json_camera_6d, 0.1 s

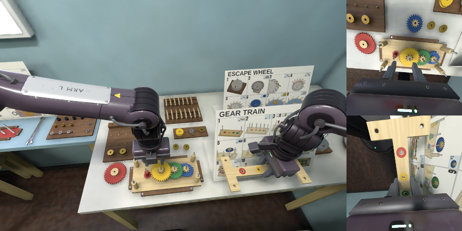R 304 181 537, 0 66 75, -10 -75 66, 29. L -68 166 571, 0 66 75, 99 -7 7, 43. Base. Head -6 49. Camera 667, 0 -66 -75
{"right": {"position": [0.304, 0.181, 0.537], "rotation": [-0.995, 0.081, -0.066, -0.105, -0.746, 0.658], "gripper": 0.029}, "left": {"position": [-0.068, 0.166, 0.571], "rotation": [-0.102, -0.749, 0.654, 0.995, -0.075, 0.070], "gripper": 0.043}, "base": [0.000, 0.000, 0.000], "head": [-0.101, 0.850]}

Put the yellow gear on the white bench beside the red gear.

{"right": {"position": [0.304, 0.180, 0.537], "rotation": [-0.994, 0.082, -0.066, -0.105, -0.746, 0.657], "gripper": 0.019}, "left": {"position": [-0.047, 0.186, 0.592], "rotation": [-0.102, -0.750, 0.654, 0.995, -0.078, 0.065], "gripper": 0.043}, "base": [0.000, 0.000, 0.000], "head": [-0.102, 0.850]}
